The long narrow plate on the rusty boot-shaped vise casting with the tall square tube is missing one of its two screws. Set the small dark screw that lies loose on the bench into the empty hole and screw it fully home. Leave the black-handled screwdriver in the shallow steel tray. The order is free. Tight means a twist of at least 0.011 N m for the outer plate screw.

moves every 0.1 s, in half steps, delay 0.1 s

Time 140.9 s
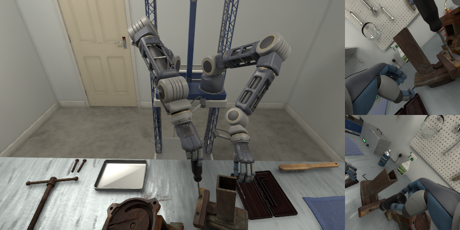C535 R516606340519598495506493400014t513521604i513558605m505538553r491536547e481532441 L557637348492590458493542591030t513482605i518439605m503440605r490439602e601551436

R497506503518600496500e629492502
R499506503520604498500 L499496503
R499506503520608498500
R501506504518604498500
R502506506518594496500
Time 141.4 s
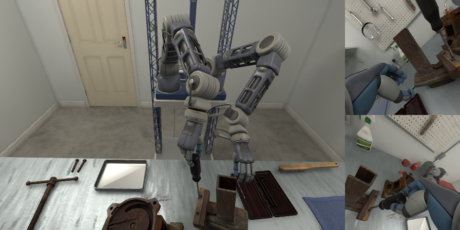C535 R514606340518598493425509435014t514521604i513558605m505538553r491536547e508538438 L556637348492590458493542591030t513482605i518439605m503440605r490439602e601551436

R502506506516584497500
R501506504514570498500
R504502505510550499500
R500492506506526498500
R499482504502502499500
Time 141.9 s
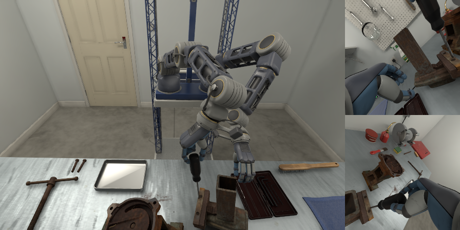C535 R514606340516599494402515492014t514521604i513558605m505538553r491536547e514558427 L557637348492590458493542591030t513482605i518439605m503440605r490439602e601551436

R498484501496478501500
R499492503492456501500
R499496504488436502500 L501498502
R499496504486424502500
R501496504484412503500e449422544
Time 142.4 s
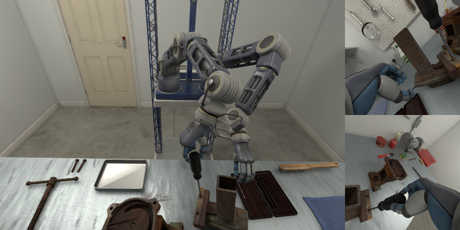C535 R514604340517598494411513457014t514521604i513558605m505538553r491536547e510540437 L557637348492590458493542591030t513482605i518439605m503440605r490439602e601551436

R501496502482402504500
R503496503482396504500 L499498503
R503500503482396502500
R501500502482400502500
R499498503482408502500
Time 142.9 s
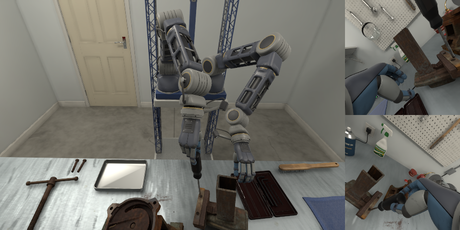C535 R515604341519598495479499402014t514521604i513558605m505538553r491536547e487530442 L557637348492590458493542591030t513482605i518439605m503440605r490439602e601551436

R499496503484412501500
R498494501485412501500e359600468
R496494499484410501500 L501498502
R494494500484408501500
R496496501484402501500
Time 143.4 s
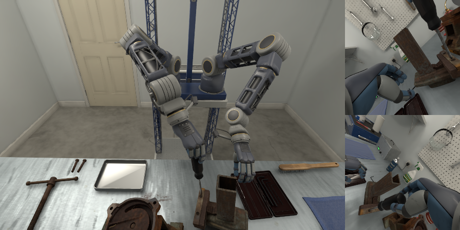C535 R515604341519598496558486420015t514521604i513558605m505538553r491536547e457554435 L557637348492590458493542591030t513482605i518439605m503440605r490439602e601551436

R497500503484410501500
R499504504486430502500
R501502504492456502500
R501500504496480501500
R501498504 L499498503
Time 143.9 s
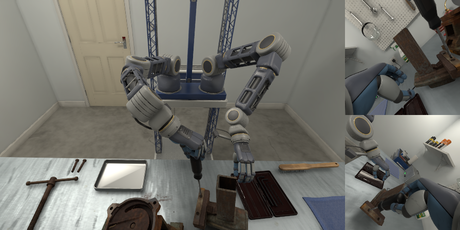C535 R515604341519598498593481470014t514521604i513558605m505538553r491536547e463571426 L557637348492590458493542591030t513482605i518439605m503440605r490439602e601551436

L499498503
hold
hold
hold
R499500503
R499504503 Le504506499
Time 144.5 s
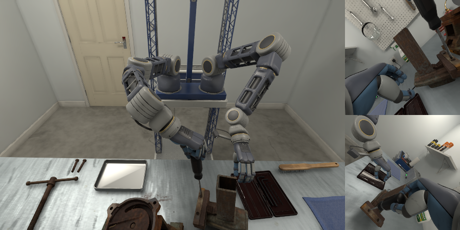C535 R515604341519598497594481470014t514521604i513558605m505538553r491536547e463570426 L557637348492590458493542591030t513482605i518439605m503440605r490439602e601551436

R501510502 L501498502
R501512504500502500500
R501506504504520499500
R499500503508542498500
R501500502512566498500e455450536
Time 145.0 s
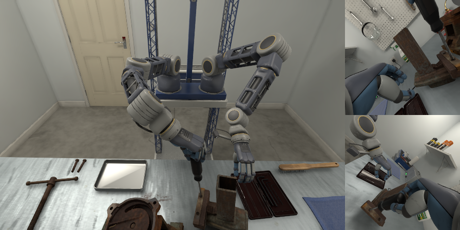C535 R515606341520598497590481461014t514521604i513558605m505538553r491536547e458568429 L557637348492590458493542591030t513482605i518439605m503440605r490439602e601552436

R503502501516586497500
R503502503518594496500
R501504504518592496500
R501506504516588497500
R499506503516586497500 L501498502
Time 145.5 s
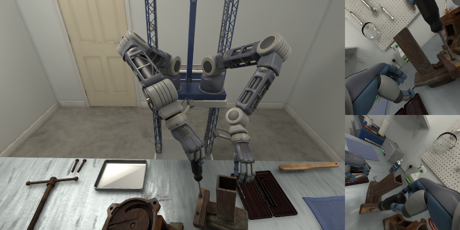C535 R515606341520598496536489407014t514521604i513558605m505538553r491536547e467540439 L557637348492590458493542591030t513482605i518439605m503440605r490439602e601552436

R499504503516586497500
R501504502516590499500
R501502502516594499500
R503502503518600498500e615516490 L499496503
R503502503518606498500
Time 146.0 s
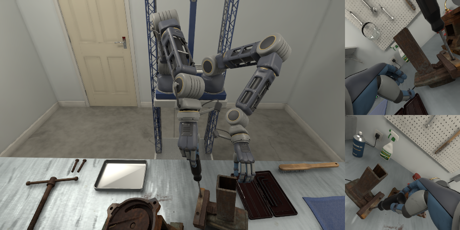C535 R514607340519598494456504410014t514521604i513558605m505538553r491536547e500531441 L557637348492590458493542591030t513482605i518439605m503440605r490439602e601552436

R503502503518604498500
R503502503518598496500
R503502503516588497500
R506502504515570499500
R506498506510550499500
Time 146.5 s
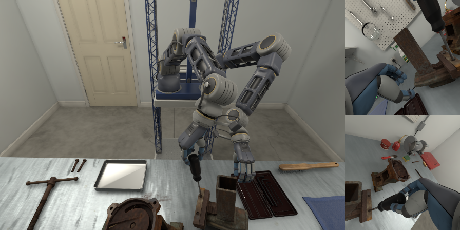C535 R514607340517598493404515477014t514521604i513558605m505538553r491536547e514551430 L557637348492590458493542591030t513482605i518439605m503440605r490439602e601552436

R502488508506526500500
R499478504502502499500t502533485 L499498503
R499482503496476501500
R501492504492454502500
R503496503489434504500
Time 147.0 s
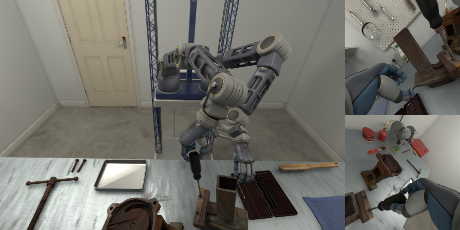C535 R514604340517598494403515482014t513521604i513558605m505538553r491536547e514549432 L557637348492590458493542591030t513482605i518439605m503440605r490439602e601552436

R501496504486420502500
R499498504484408503500e445422545
R501498504482400504500
R503498501482398502500
R503498501482398502500
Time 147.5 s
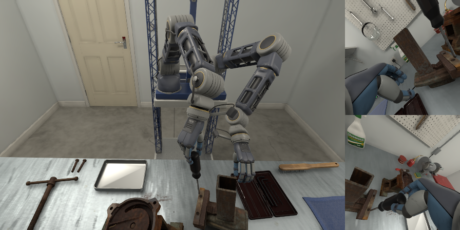C535 R514604341518598495446505416014t513521604i513558605m505538553r491536547e499530442 L557637348492590458493542591030t513482605i518439605m503440605r490439602e601552436

R501498502482404504500
R501496502484410503500
R500496500485412501500
R498496501485410501500
R498494501484408501500 L501498502
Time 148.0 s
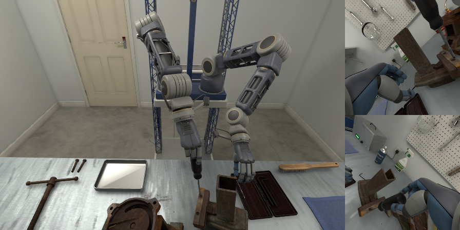C535 R515604341518598496528491405014t513521604i513558605m505538553r491536547e466541439 L557637348492590458493542591030t513482605i518439605m503440605r490439602e601552436

R496494501482404502500
R494496500482400502500
R496500501485412501500
R501504504488432502500
R501502504492458501500
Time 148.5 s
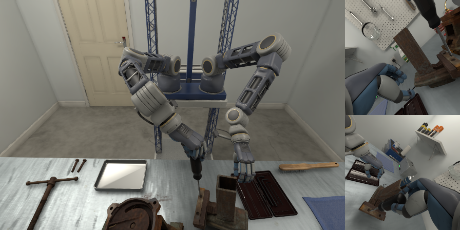C535 R515604340519598498589482458014t513521604i513558605m505538553r491536547e462568427 L557637348492590458493542591030t513482605i518439605m503440605r490439602e601552436

Rt505533486
R501498504500496500500 L501498502
hold
hold
L499498503
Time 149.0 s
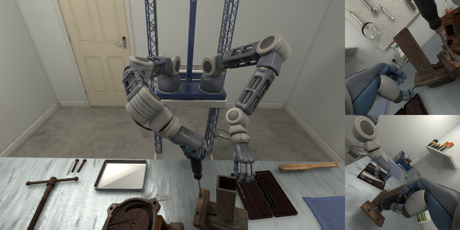C535 R515604341519598498594481471015t514521604i513558605m505538553r491536547e464570426 L557637348492590458493542591030t513482605i518439605m503440605r490439602e601552436

hold
hold
R501500502
R501504502 L501498502
R503510503
R503510503500504500500
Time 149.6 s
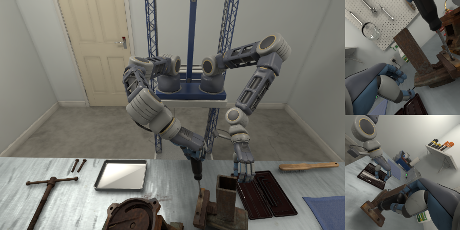C535 R515606341519598498594481470015t514521604i513558605m505538553r491536547e464570426 L557637348492590458493542591030t513482605i518439605m503440605r490439602e601552436

R501506504502520499500e470496512
R499500503506540500500
R499500503512566498500
R503500503516588497500
R501502504516594497500
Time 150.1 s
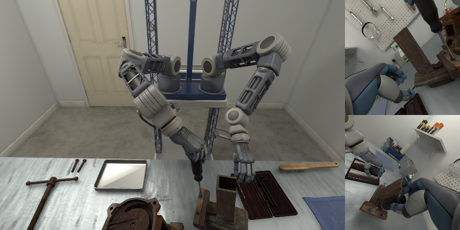C535 R515606340519598497570485431015t514521604i513558605m505538553r491536547e456558433 L557637348492590458493542591030t513482605i518439605m503440605r490439602e601552436

R501504504516592497500
R501504502515588495500
R499504503515586495500 L501498502
R499504503516586497500
R501504502516588497500
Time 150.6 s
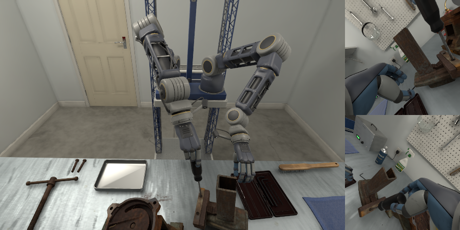C535 R515607340520598495498496400015t514521604i513558605m505538553r491536547e483532441 L557637348492590458493542591030t513482605i518439605m503440605r490439602e601552436

R503502503516592499500t502533486e630490504
R503502503518596498500
R503502501518604498500 L499498503
R503502503518604498500
R505502503518598498500
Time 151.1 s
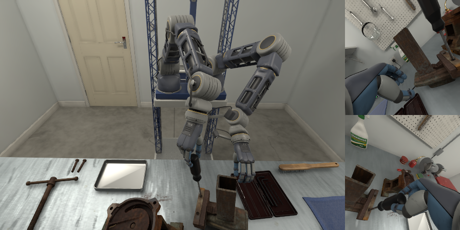C535 R514607340518598494421511440014t512521604i513558605m505538553r491536547e510537438 L557637348492590458493542591030t513482605i518439605m503440605r490439602e601552436

R503502503516588499500
R504502505514572498500
R504498507510552499500
R502488506506528500500
R499478504502504499500t505533485i505466483
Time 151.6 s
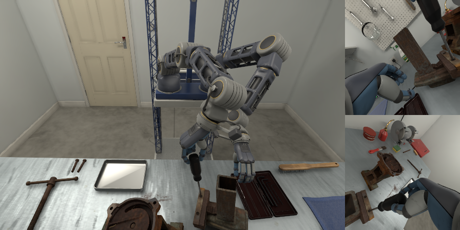C535 R514606340516599494401516493014t512521604i513558606m505538553r491536547e515558427 L557638348492590458493542591030t513482605i518439605m503440605r490439602e601552436

R499482503498480501500
R501492504494458502500
R501498504488436502500
R501496504486420502500
R501496504484408503500
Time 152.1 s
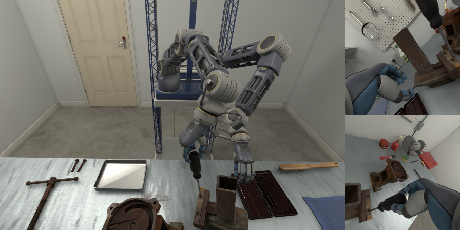C535 R514604340517598494414512451014t512521604i514558605m505538553r491536547e512540437 L557637348492590458493542591030t513482605i518439605m503440605r490439602e601552436

R501498502482400504500e433436539 L501498502
R501498504480396502500t506533486
R503498503482398502500
R503498501484404503500
R500498500484412503500
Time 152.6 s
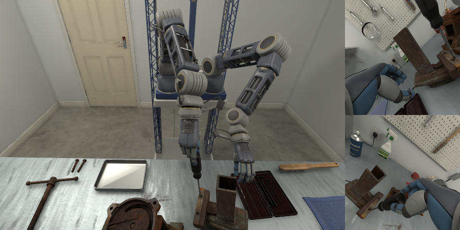C535 R515604341518598496487498401015t514521604i514558605m505538553r491536547e489530443 L557637348492590458493542591030t513482605i518439605m503440605r490439602e601552436

R498498501484416501500
R499496503485414501500
R498494501485412501500
R496492499484408501500
R494494500482400502500 L501498502
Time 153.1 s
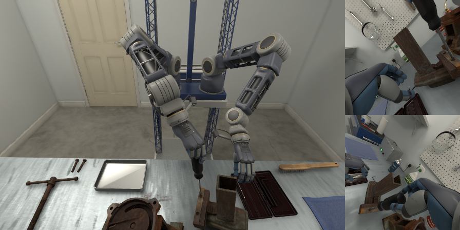C535 R516604341518598497562486423015t515521604i513558605m505538553r491536547e459551435 L557637348492590458493542591030t513482605i518439605m503440605r490439602e601552436

R494498502484406501500
R499504504487426500500
R502502506492452501500
R501500504496478501500
R501498502498494501500
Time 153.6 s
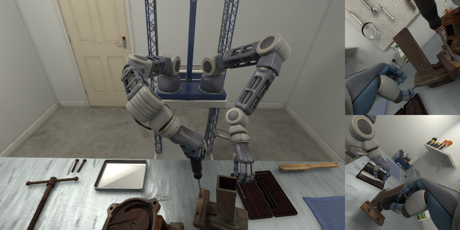C535 R515604341519598498594481470015t515521604i513558605m505538553r491536547e464569426 L557637348492590458493542591030t513482605i518439605m503440605r490439602e601552436

L499498503
L499498503
hold
hold
R501500502
R503506501t502533485
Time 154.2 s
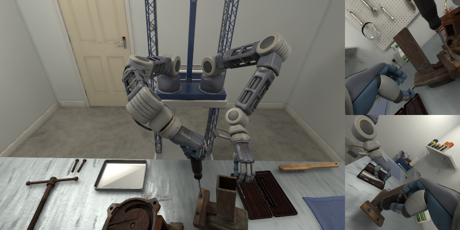C535 R515604340519598497594481470015t515521604i513558605m505538553r491536547e464569426 L557637348492590458493542591030t513482605i518439605m503440605r490439602e601552436

R503510501
R503510503500502500500
R501506504504520499500e474496511
R499502503508542498500
R499500503512568498500
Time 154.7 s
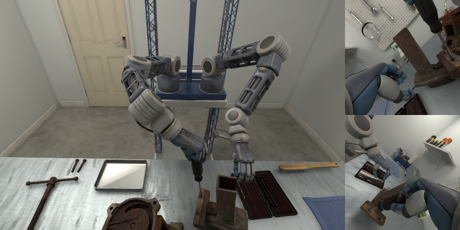C535 R515606340519598497588481456014t514521604i514558605m505538553r491536547e459567428 L556637348492590458493542591030t513482605i518439605m503440605r490439602e601552436

R501500504516590497500
R501502504516596497500
R499504504516590497500
R499504504516586497500 L501498502
R499504503516584497500
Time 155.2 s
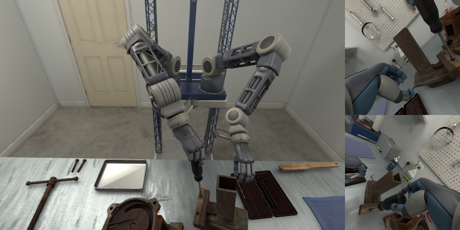C535 R515607340519598496528491405015t513521604i514558605m505538553r491536547e470539439 L557637348492590458493542591030t513482605i518439605m503440605r490439602e601552436

R499504503514582498500
R499504504514584498500
R501502504516590497500e630492506
R503502503518596498500
R503502503518602498500
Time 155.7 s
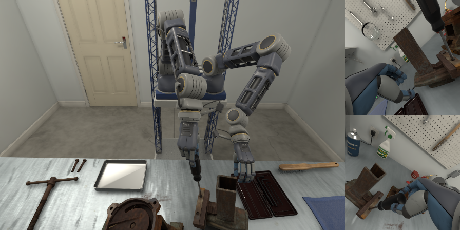C535 R514607340519598494451504413015t513521604i514557605m505538553r491536547e503531442 L557638348492590458493542591030t513482605i518439605m503440605r490439602e601552436

R506500504518604498500 L499496503
R505500503518598498500
R503502503518590498500
R504502505514574498500
R504500505510554499500
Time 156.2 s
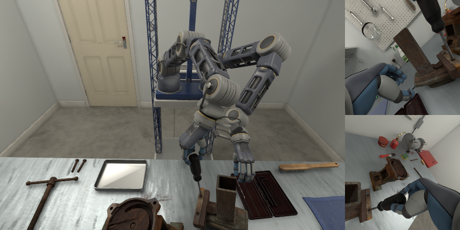C535 R514607340517598494403515480015t513521604i514557605m505538553r491536547e516551431 L557637348492590458493542591030t513482605i518439605m503440605r490439602e601551436

R502488506506530500500
R497478505502508499500
R497480503498482501500
R499492503494458502500 L501498502
R501498502488436502500
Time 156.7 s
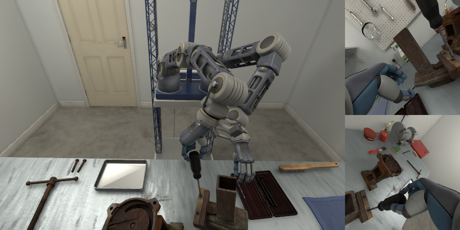C535 R514604340516599495403515479015t513521604i514557605m505538553r491536547e516551431 L557637348492590458493542591030t513482605i518439605m503440605r490439602e601551436

R501496502486422502500e473404553
R501496504484412503500
R501498504482402504500
R501498504482398504500t505534486i505467484 L499498503
R501498502482400502500
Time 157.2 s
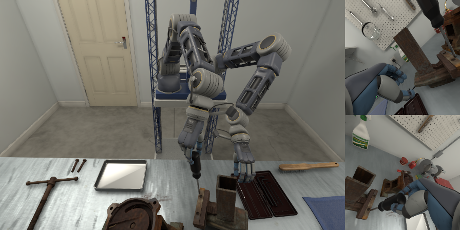C535 R514604341517598495450504413015t513521604i513557605m505538553r491536547e504530443 L557637348492590458493542591030t513482605i518439605m503440605r490439602e601552436

R500498500482406502500
R500496500484414501500
R500496500486418502500
R498496501486418502500
R498496501485414501500e367604466
